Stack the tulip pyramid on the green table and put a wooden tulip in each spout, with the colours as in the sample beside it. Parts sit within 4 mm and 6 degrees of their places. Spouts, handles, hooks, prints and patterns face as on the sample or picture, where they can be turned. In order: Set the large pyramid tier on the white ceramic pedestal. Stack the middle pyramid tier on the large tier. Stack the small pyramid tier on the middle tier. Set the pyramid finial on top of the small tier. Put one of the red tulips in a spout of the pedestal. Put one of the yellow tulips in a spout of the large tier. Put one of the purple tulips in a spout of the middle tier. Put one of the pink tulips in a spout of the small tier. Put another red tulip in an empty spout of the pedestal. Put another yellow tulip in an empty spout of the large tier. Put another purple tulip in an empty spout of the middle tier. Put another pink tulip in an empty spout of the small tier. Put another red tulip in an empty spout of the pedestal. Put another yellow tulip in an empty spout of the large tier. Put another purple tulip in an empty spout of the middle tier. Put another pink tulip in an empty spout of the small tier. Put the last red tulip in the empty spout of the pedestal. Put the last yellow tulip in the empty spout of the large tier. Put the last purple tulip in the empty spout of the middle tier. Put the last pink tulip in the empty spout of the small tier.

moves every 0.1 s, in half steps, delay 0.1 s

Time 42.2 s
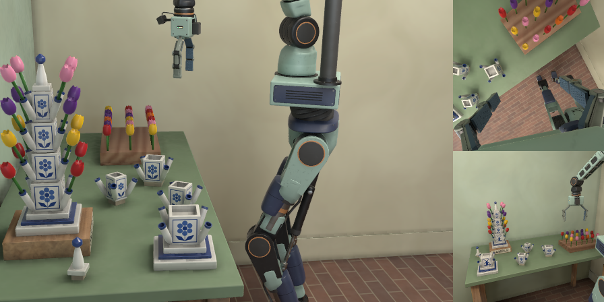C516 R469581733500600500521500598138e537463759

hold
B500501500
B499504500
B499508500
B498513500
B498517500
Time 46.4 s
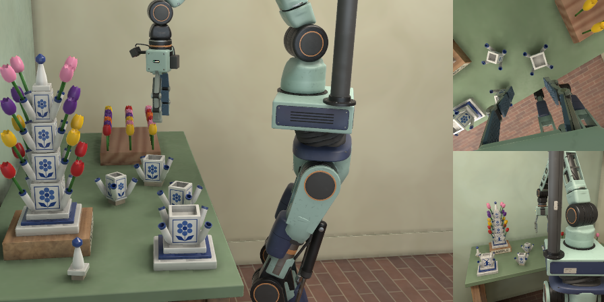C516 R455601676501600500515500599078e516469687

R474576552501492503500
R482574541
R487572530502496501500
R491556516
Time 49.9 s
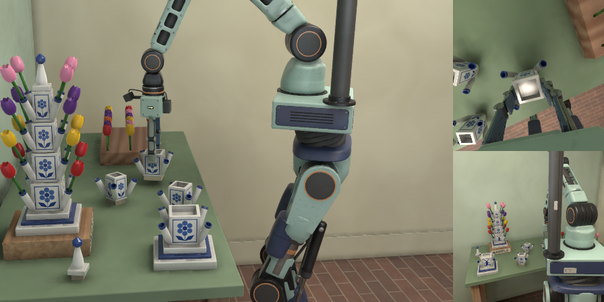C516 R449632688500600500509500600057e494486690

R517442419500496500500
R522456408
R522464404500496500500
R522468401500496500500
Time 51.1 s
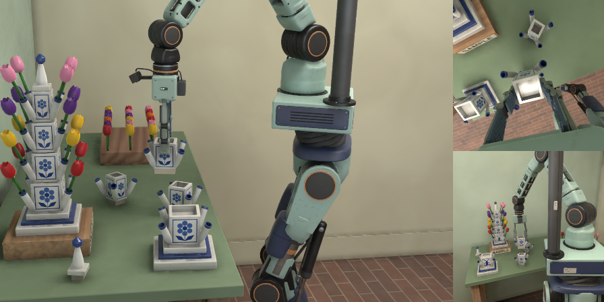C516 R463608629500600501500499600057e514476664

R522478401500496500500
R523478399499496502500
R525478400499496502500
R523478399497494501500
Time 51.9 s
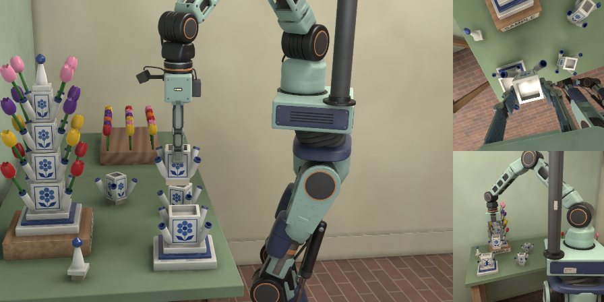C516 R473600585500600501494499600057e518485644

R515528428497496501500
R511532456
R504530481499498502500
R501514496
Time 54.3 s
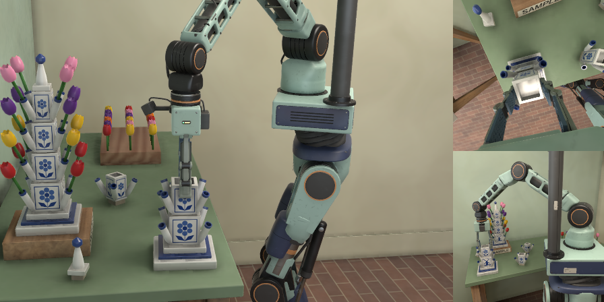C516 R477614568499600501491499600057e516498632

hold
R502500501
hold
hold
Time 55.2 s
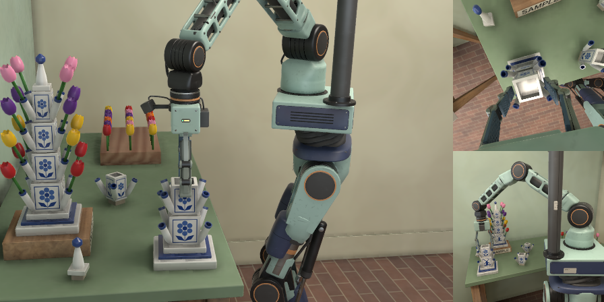C516 R477613569500600501491499600077e516498632

R500438517500504500500
R497452544500510500500
R493474573500514500500
R491498594500516500500
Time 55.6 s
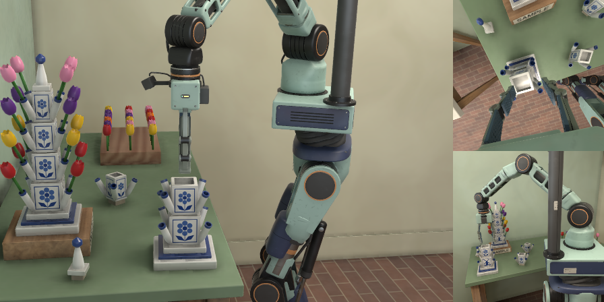C516 R476601575500600501496499600069e519490638

R490512602501520498500
R492522604501520498500
R492528604500520500500
R490532602500518500500
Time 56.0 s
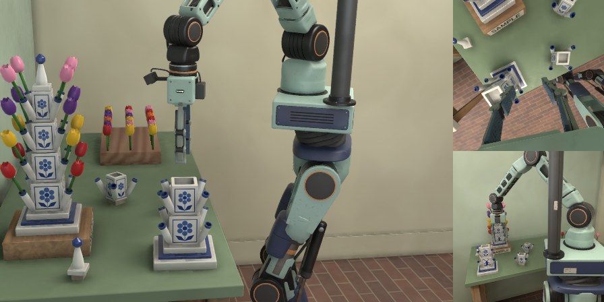C516 R475603595500600500508500600069e520481649

R490534602503518499500
R491540601503520499500
R493546595500520500500
R492554582500516500500
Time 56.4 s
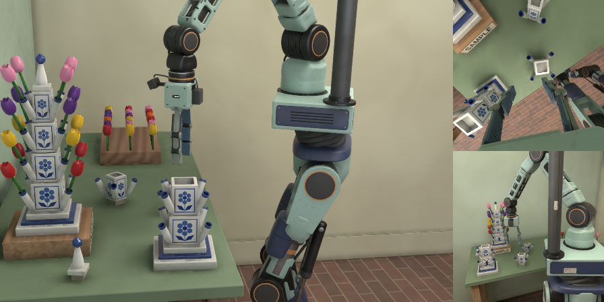C516 R473612619500600500524500597069e518477657

R494560566501514498500
R498554538501510498500
R500540517
R499520504
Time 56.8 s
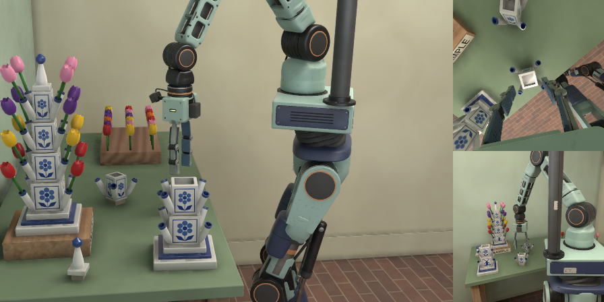C516 R472623631501600500533500594069e512480659

R500506500502500501500
hold
hold
R498514499499500502500
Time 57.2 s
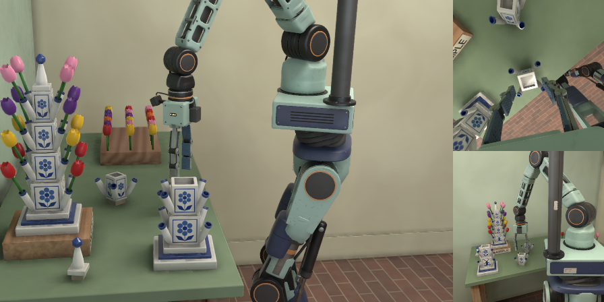C516 R472625632500600501533499594069e511481658

R499532497
R501548498
R499552497
R500546500
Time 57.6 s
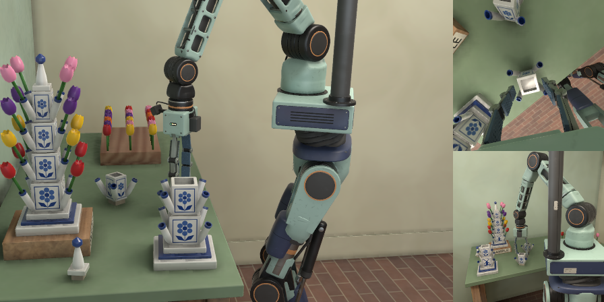C516 R472631631500600500533500594069e508485655

R502532501
R502516501
R500504500
hold
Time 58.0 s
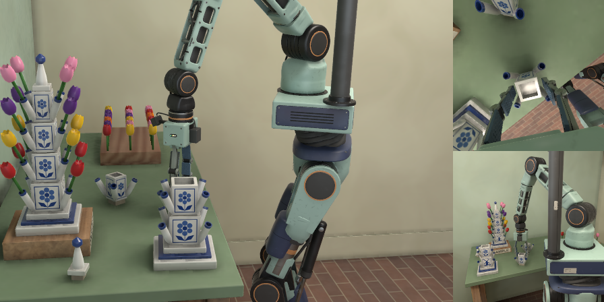C516 R472639631500600500533500594069e504490652

R500500500500500500460
R500500500500500500460
R500500500500500500460
R500500500500500500460
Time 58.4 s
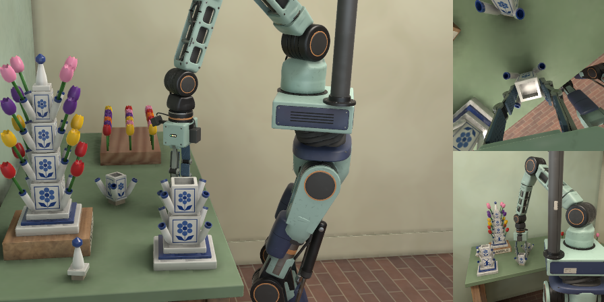C516 R472639631500600500533500594052e504490652

R500500500500500500490
R500500500500500500490
R500500500500500500490
hold
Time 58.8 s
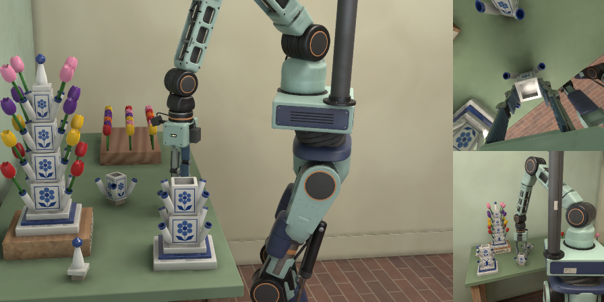C516 R472639631500600500533500594049e504490653

hold
hold
R500484500
R498464499
R500438490500498500500
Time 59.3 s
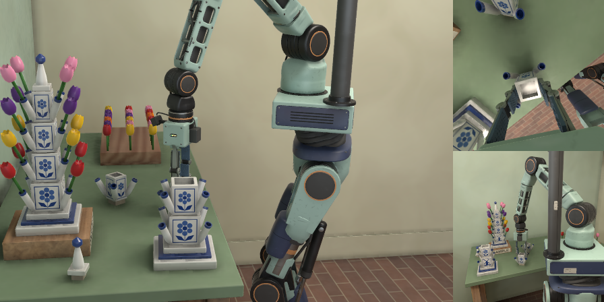C516 R472638631500600500533500594049e505489653

R502420480500496500500
R503412461500492500500
R504418445500488500500
R504424430500486500500
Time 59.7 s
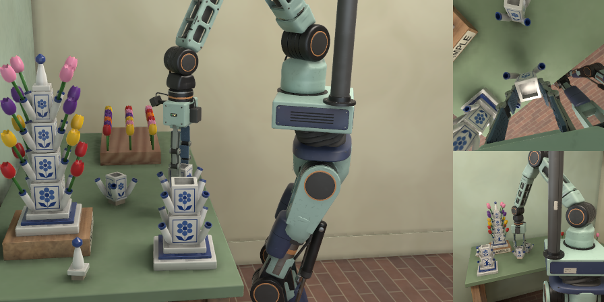C516 R472622627500600500530500595049e513481656

R506430424500486500500
R506434421499486502500
R507436420499486502500
R507436420500484500500
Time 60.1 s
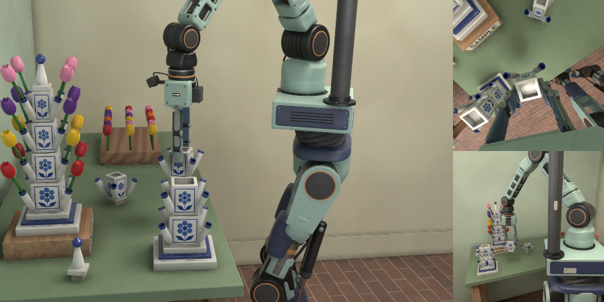C516 R473609613500600501521499598049e520477655

R505438419500484500500
R506444417500484500500
R507444415497484501500
R508450414497484501500
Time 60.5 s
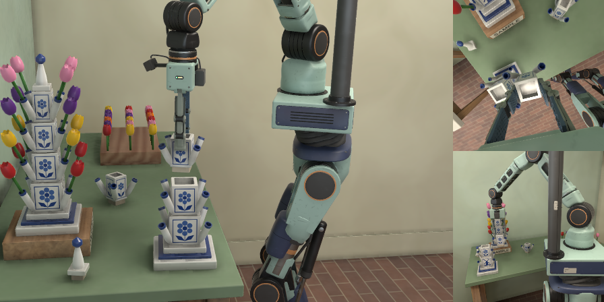C516 R474594593500600501508499600049e522478650

R508456411497484501500
R507480420500484500500
R504502435499486502500
R504520459497490501500
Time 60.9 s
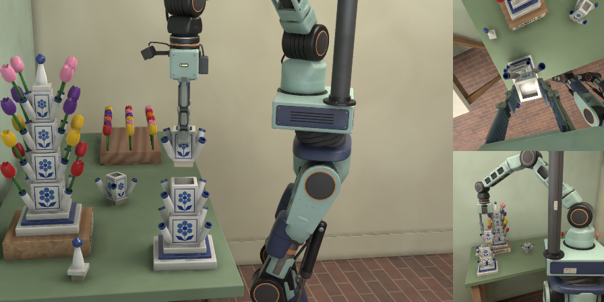C516 R476585576500600500497500600049e521485642

R502524482
R501514496
R500502500500500500500
hold
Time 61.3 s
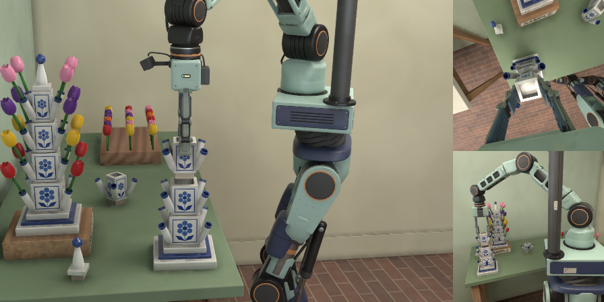C516 R477590568500600500491500600049e520489638

hold
R499508502
R502516501500498500500
R502518501
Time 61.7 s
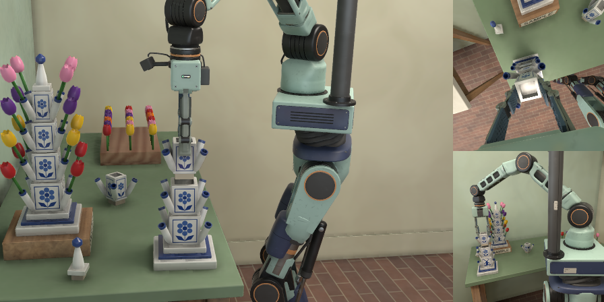C516 R477590568499600500491500600049e520489638

R500514500
R499516502
R499516502
R502510501
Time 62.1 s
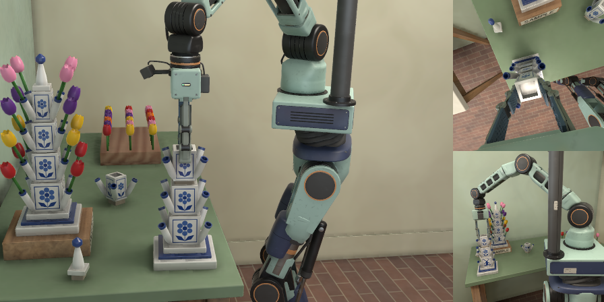C516 R477595568500600500490500600049e519490637

hold
hold
R500498500
R500500500500500500520
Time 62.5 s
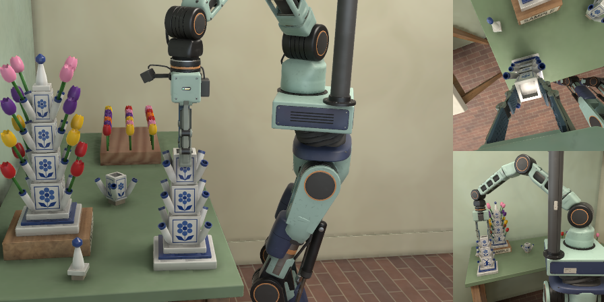C516 R477596568500600500490500600049e519491637

hold
hold
hold
hold
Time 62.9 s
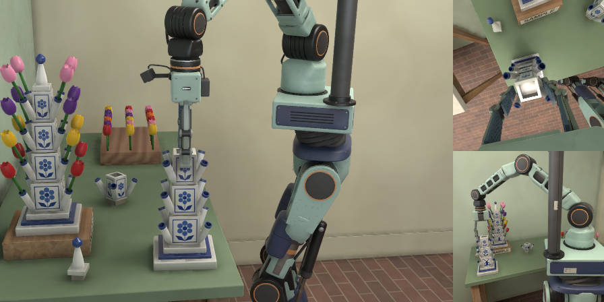C516 R477596568500600500490500600069e519491637

hold
R500482500
R499462502500500500492
R495444507500498500500
R491438516500496500500
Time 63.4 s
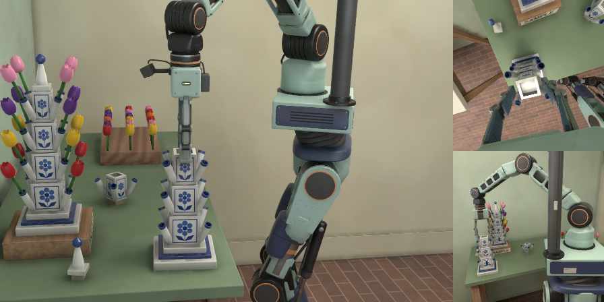C516 R477594568500600500490500600069e520489638

R476452539500490500500
R460476565500484500500
R449502581500482500500
R446518586501480498500
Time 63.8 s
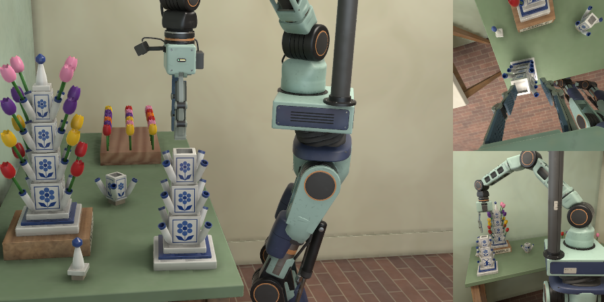C516 R473583575499600500485500599061e520484645

R444528588501478498500
R444534588500478500500
R444536588502478501500
R446538586502480501500
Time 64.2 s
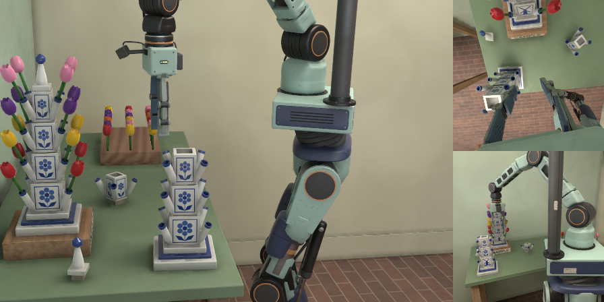C516 R460588596500600499468501595061e514481655

R446540586500480500500
R447540585500478500500
R448540583502478501500
R448542583502480501500
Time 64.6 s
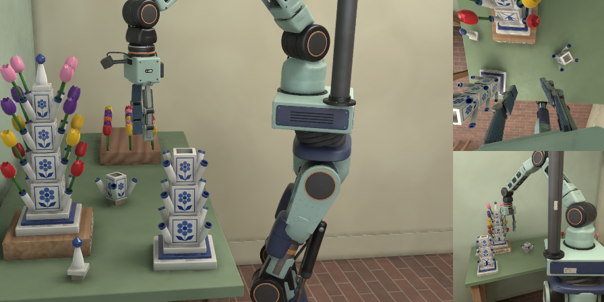C516 R448596615500600499453500588061e507482663

R448544583500480500500
R451546583500480500500
R450550580502480501500
R453556575502480501500
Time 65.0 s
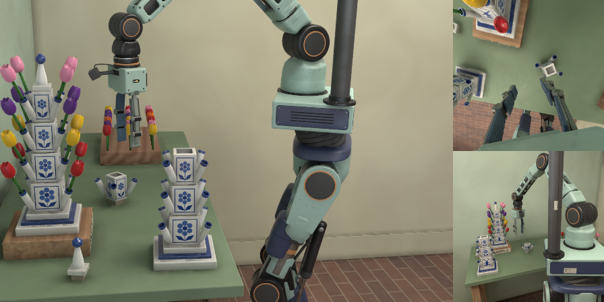C516 R438605631500600500441500581061e498486670

R459564564500482500500
R468566551500486500500
R480556530502490501500
R491540513
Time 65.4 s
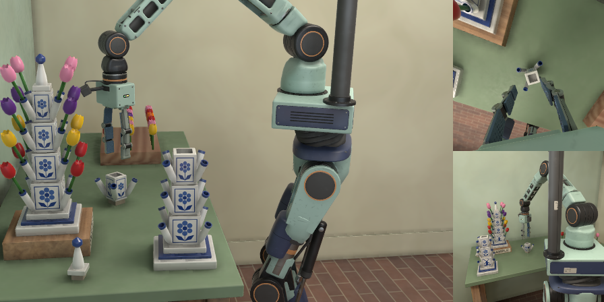C516 R427620647501600500429501571061e489494677

R498520503501498503500
hold
hold
hold
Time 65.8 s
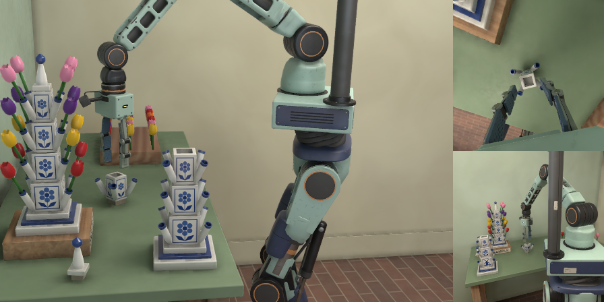C516 R426625649500600500427500569061e487497677

R498516499
R498532499
R500548500
R501554498
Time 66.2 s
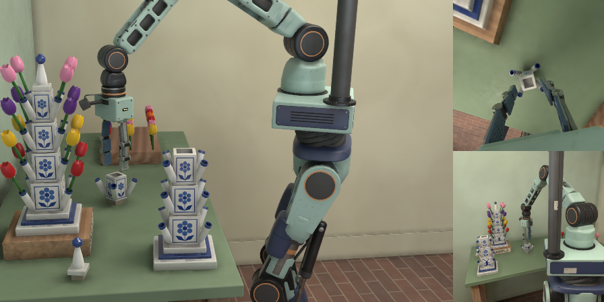C516 R426627649499600500427499569061e485499676

R501546498
R500532500
R500514500
R500504500
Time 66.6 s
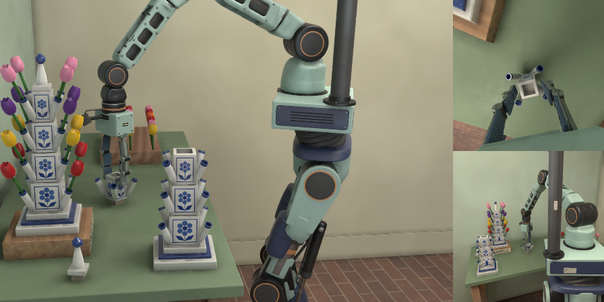C516 R426638649500600500427499569061e482505675

hold
R500500500498500499460
R500500500498500499460
R500500500500500500460
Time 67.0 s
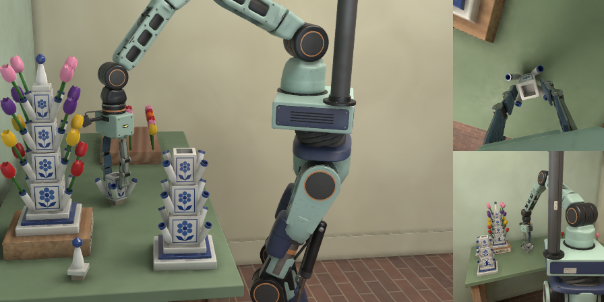C516 R426639649500600500427500569056e482506675

R500500500500500500460
R500500500500500500460
hold
hold
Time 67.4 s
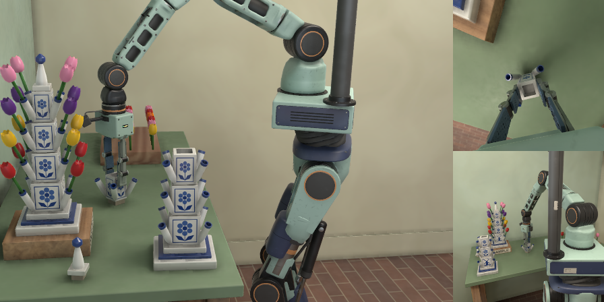C516 R426639649500600500427500569041e482506675

hold
hold
hold
R500482500
R501458498
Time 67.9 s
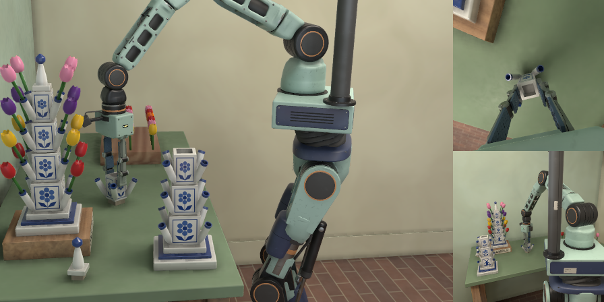C516 R426639649500600500427500569041e482506675

R506428487500496500500
R515410474500492500500
R529408454500486500500
R541414441500482500500
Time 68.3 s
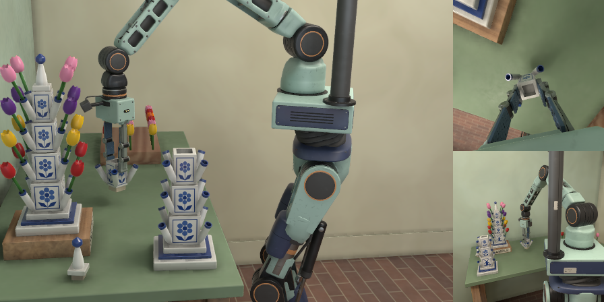C516 R427628647500600500426500567041e487497676

R546422430501478498500
R547428428501478498500
R549432425500478500500
R550432423500476500500
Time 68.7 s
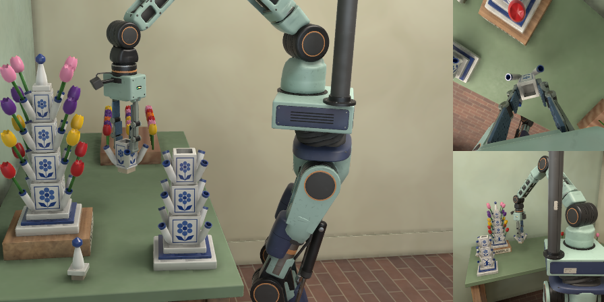C516 R437608632500600500416500554041e496487672

R550434423500476500500
R548436424500478500500
R549436422498478499500
R548438424500476500500
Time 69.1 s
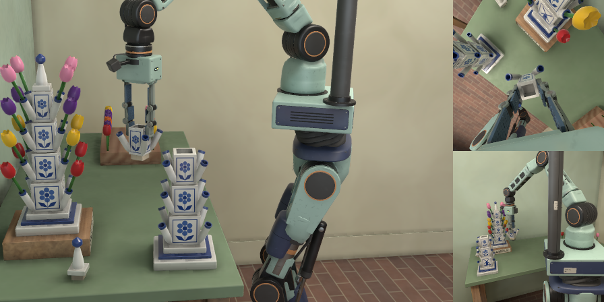C516 R447596617499600500409499540041e505481667

R552436421500476500500
R553436420500476500500
R552440417498476499500
R549444417498476499500
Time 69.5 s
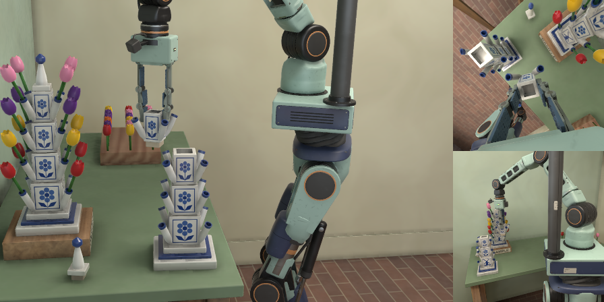C516 R458582600499600500403499524041e510479662

R552448414500476500500
R553454413500476500500
R547474418500476500500
R541496429498478499500
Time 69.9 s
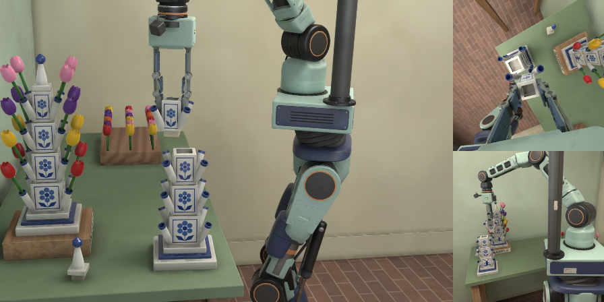C516 R471569579499600501400499503041e513482654

R525518457498484499500
R511526481497492501500
R502518494
R500506500500500500500
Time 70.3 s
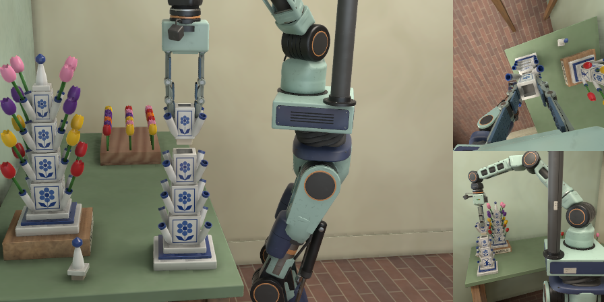C516 R477571569500600501400500491041e513487647

hold
hold
R502506501
R502516501
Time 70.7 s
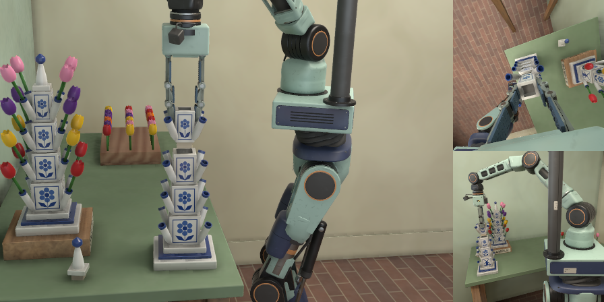C516 R477572568500600500400500491041e513487647

R500518500
R499516502
R499516502
R500518500
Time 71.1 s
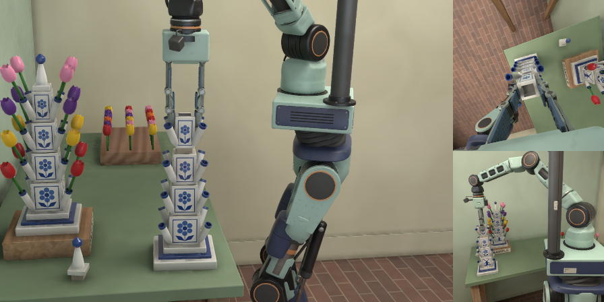C516 R477576568500600500400500491041e512488646

R500510500
R502502501
hold
hold
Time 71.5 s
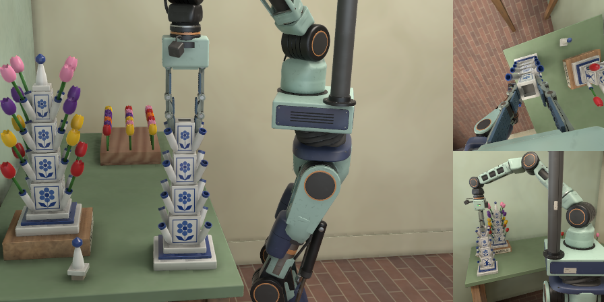C516 R477579568500600500400500491041e512488646

R500500500500500500520
hold
hold
hold
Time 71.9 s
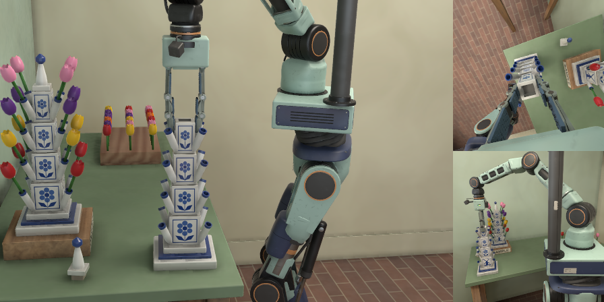C516 R477579568500600500400500491043e512488646

hold
hold
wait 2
R500484500
R497464501500500500497
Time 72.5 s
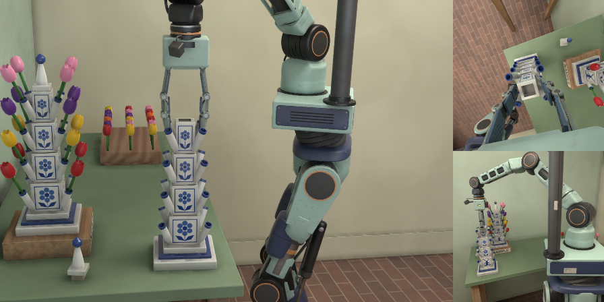C516 R477579568500600500400500491061e512488646

R493446500
R481442499500502500500
R453458497500504500500
R426482495500506500500
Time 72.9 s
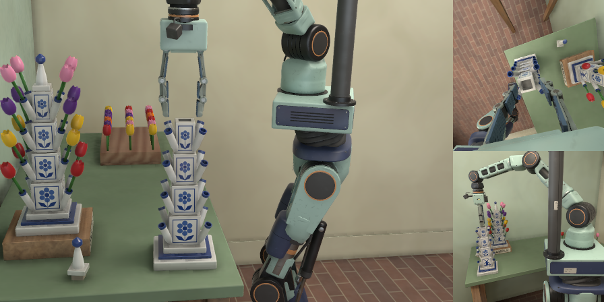C516 R476570568500600500400500491058e513487647

R409516495501508498500
R409542495500510500500
R425568500500510500500
R446588504500510500500
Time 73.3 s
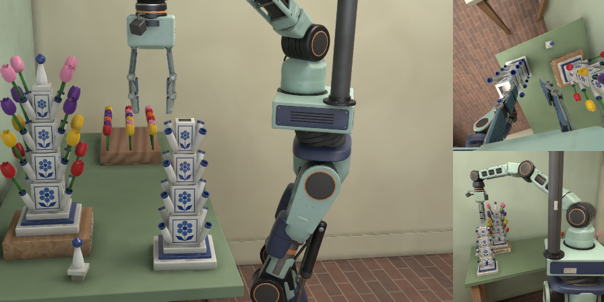C516 R460568568500600500400500496058e505499641

R462600506501510503500
R472600510501508503500
R479598512499506502500
R485588511499506502500
